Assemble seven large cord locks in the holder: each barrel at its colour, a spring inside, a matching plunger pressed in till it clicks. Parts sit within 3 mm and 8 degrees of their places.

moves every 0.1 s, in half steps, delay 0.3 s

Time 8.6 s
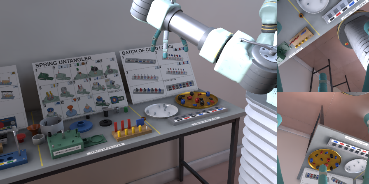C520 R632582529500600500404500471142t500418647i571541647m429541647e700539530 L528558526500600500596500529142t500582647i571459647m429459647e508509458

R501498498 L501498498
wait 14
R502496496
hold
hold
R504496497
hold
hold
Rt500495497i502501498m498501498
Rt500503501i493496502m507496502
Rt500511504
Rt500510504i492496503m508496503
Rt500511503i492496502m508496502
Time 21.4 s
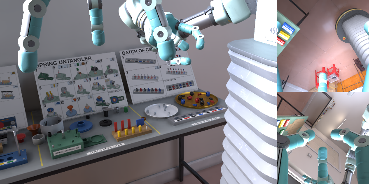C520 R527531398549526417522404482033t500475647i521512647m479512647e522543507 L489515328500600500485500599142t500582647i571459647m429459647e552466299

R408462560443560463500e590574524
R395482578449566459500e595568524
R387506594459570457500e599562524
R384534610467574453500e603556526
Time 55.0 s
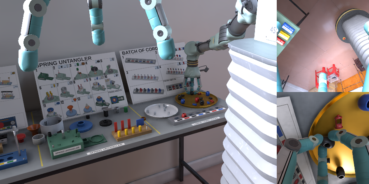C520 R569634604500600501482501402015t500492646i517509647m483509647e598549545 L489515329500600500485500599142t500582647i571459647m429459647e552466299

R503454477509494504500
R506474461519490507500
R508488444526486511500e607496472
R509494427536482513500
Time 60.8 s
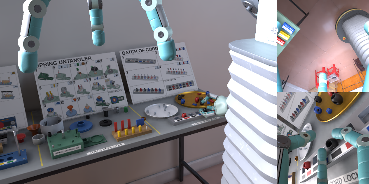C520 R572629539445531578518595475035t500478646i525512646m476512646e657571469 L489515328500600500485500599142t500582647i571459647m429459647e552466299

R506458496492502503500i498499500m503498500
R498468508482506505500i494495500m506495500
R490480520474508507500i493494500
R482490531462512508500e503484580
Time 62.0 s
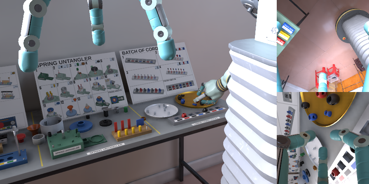C520 R567622549456565563497569427031t500477646i520512646m479512646e659563494 L489515328500600500485500599142t500582647i571459647m429459647e552466299

R466496550440548495500
R465496552441550493500
R465494552444552491500
R468494551449554486500
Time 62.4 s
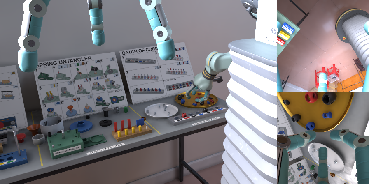C520 R562622556468583546478541411031t500477646i520512646m479512646e648561514 L488515329500600500485500599142t500582647i571459647m429459647e552466299

R467494549452552483500
R472496544458548481500
R475496537465540485500
R482494527475532488500
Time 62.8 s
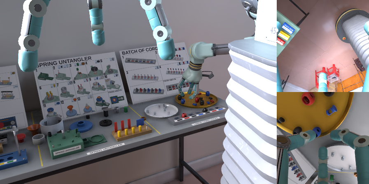C520 R555622566486597520448510415031t500477646i520512646m479512646e632556531 L488515329500600500485500599142t500582647i571459647m429459647e552466299

R489494517485522490500
R496494509492512494500
hold
hold
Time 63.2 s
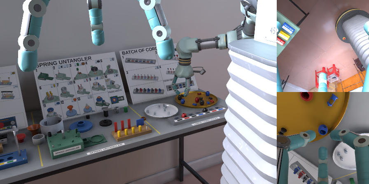C520 R552622572497600503431500428031t500477646i520512646m479512646e617550542 L488515329500600500485500599142t500582647i571459647m429459647e552466299

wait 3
R502498496
R503498495
hold
hold
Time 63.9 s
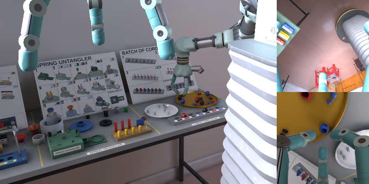C520 R551622573500600500427500432031t500477646i520512646m479512646e613548544 L489515329500600500485500599142t500582647i571459647m429459647e552466299

hold
R503510499500498500500t500503500i498499500m503498500e495514493
R504524497500496500500t500502499i497498499m502498499
R504532497500496500500t500502500i498499500m502499500
R502530496502494501500t500501500i498499499m502499499
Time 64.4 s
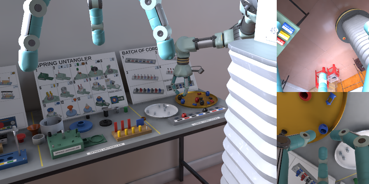C520 R551622572500600500427500432031t500477646i520512646m479512646e614548544 L489515329500600500485500599142t500582647i571459647m429459647e552466299

R502526496
R504522497m501499500
R503516499t500501500i498499500m501499500
R503512499i500500501m500500501
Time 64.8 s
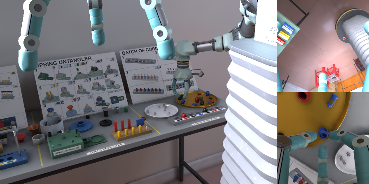C520 R551627572500600500428500430026t500479646i518510646m481511646e613552542 L488515329500600500485500599142t500582647i571459647m429459647e552466299

Rt500501500i499500500m501500500
Rt500499501i501501501m499500501
hold
hold
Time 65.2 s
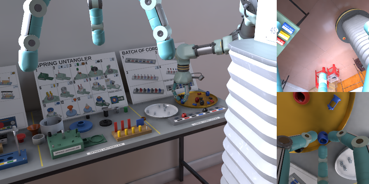C520 R551631572500600500429500429023t500480646i516509646m483510646e612554541 L489515329500600500485500599142t500582647i571459647m429459647e552466299

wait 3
Rt500506500i496497500m505498500
hold
Rt500506500i495497500m505498500
Rt500502499i498499499m502499499
Rt500504498i495497497m505497497
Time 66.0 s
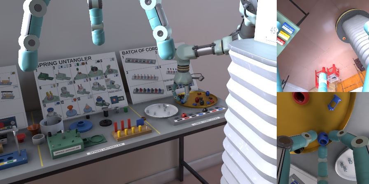C520 R551632572500600500429500429023t500481647i517510647m483510647e612554541 L489515329500600500485500599142t500582647i571459647m429459647e552466299

hold
R501490498
R501476498
R504458497500502500500
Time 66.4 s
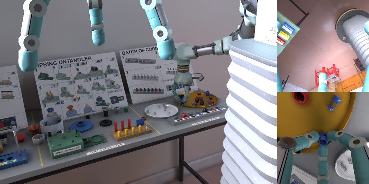C520 R551632572500600500429500429017t500484647i515508647m485509647e612554541 L489515329500600500485500599142t500582647i571459647m429459647e552466299

R506444496
R520444487498506499500
R542460474498512499500
R569478456500522500500e573494478
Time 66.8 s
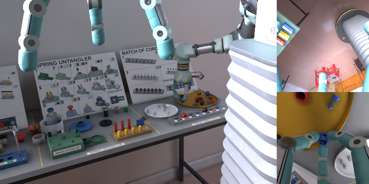C520 R551629572500600500429500430017t500484647i515508647m486508646e613552541 L488515329500600500485500599142t500582647i571459647m429459647e552466299

R589490441500530500500e594506459
R602494434500534500500e602524439
R608498430500536500500e600538420
R606500430500536500500e597542407
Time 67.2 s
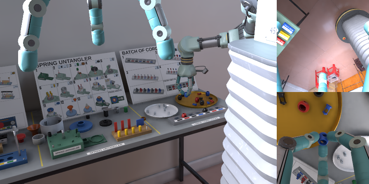C520 R557621568500600500424500434017t500484647i515508647m486508646e621548542 L488515329500600500485500599142t500582647i571459647m429459647e552466299

R603500430500536500500e588542398
R592502440498532499500e571538406
R571506455498524499500e550528425
R545506471498514499500
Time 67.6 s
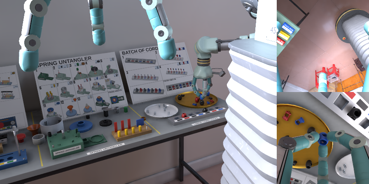C520 R575621557500600500412500452017t500484647i515508647m486508646e639554528 L489515329500600500485500599142t500582647i571459647m429459647e552466299

R522504486500506500500
Rt500504498i495498498m503497499
hold
hold
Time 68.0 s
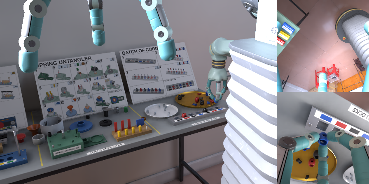C520 R588622548500600500406500467017t500484647i515508647m486508646e650559514 L489515328500600500485500599142t500582647i571459647m429459647e552466299

hold
R501510498500504500500
R503524499500506500500
R503532499500508500500
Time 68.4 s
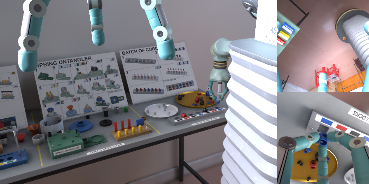C520 R589622547500600500405500468017t500484647i514509647m485508647e651559513 L488515329500600500485500599142t500582647i571459647m429459647e552466299

R503532499500508500500
R501526498500506500500m505498498
R503522499
R503516499
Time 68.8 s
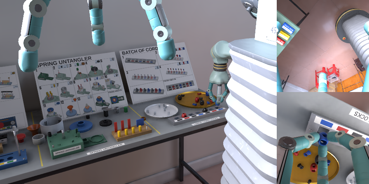C520 R589625547500600500405500470017t500485647i514509647m485508647e650561512 L489515329500600500485500599142t500582647i571459647m429459647e552466299

R503512499
hold
R500502500
hold
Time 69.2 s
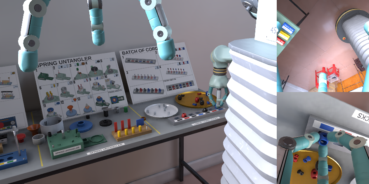C520 R589630547500600500404500473017t500485647i514509647m485509647e648564510 L489515329500600500485500599142t500582647i571459647m429459647e552466299

hold
hold
hold
hold
Rt500502499i498498499m502499499
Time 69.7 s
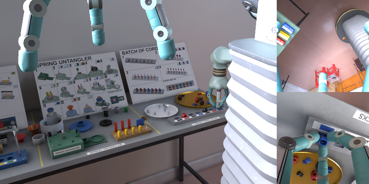C520 R589631547500600500404500473017t500484647i515509647m486508647e648564510 L489515329500600500485500599142t500582647i571459647m429459647e552466299

Rt500501500i499500500m500500501
Rt500499500i501501500m499501500
Rt500497500i502502500m497502500
Rt500496500i503502500m496502500
Rt500497500
Ri502501500
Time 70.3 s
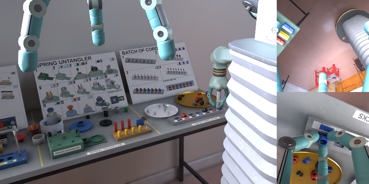C520 R589631547500600500404500473019t500483647i516509647m485509647e648564510 L489515328500600500485500599142t500582647i571459647m429459647e552466299

Rt500498500m498501500
R503490499
R503476499t500499500e505492507
R499458497500506500500i499500500m501500500e508482515
R491448496500516500500e506476523
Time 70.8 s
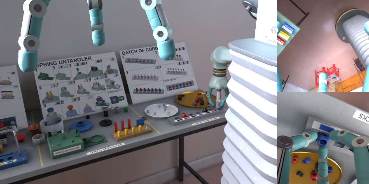C520 R589631547500600500404500473025t500480647i518511647m482510647e648564510 L489515329500600500485500599142t500582647i571459647m429459647e552466299

R477450489500538500500e497478530
R459468480500566500500i500499500e481492529
R443486470500588500500e466506528
R436496466500600500500e458514526
